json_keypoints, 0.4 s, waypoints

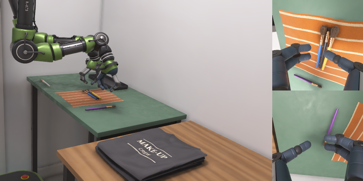R 402 -341 112, 0 0 -100, -26 97 0, 28, tips 0 -23 129, 12 22 131, -12 22 131. L 456 -48 60, -30 1 -96, 96 1 -30, 28, tips 0 23 129, 12 -22 130, -12 -21 130. Base. Camera -342 -1498 534, 60 75 -28, 80 -60 10
{"right": {"points": [401.8, -341.1, 232.4, 408.1, -363.8, 112.4, 395.7, -317.8, 112.5], "thumb": [0.0, -22.9, 129.1], "index": [11.5, 21.8, 130.6], "middle": [-11.5, 21.8, 130.6]}, "left": {"points": [491.5, -49.2, 174.8, 478.8, -48.2, 53.1, 433.4, -48.6, 67.2], "thumb": [0.0, 22.9, 129.4], "index": [11.5, -22.0, 130.4], "middle": [-11.5, -21.5, 130.3]}, "base": [0.0, 0.0, 0.000]}

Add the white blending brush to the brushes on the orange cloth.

{"right": {"points": [401.3, -339.6, 233.2, 407.6, -362.7, 113.2, 395.2, -316.5, 113.2], "thumb": [0.0, -23.1, 129.2], "index": [11.5, 21.7, 130.2], "middle": [-11.5, 21.7, 130.2]}, "left": {"points": [398.5, 92.8, 189.4, 404.2, 95.7, 67.3, 357.5, 89.5, 74.2], "thumb": [0.0, 22.9, 129.7], "index": [11.5, -21.5, 130.3], "middle": [-11.5, -21.6, 130.2]}, "base": [0.2, 0.1, 0.000]}
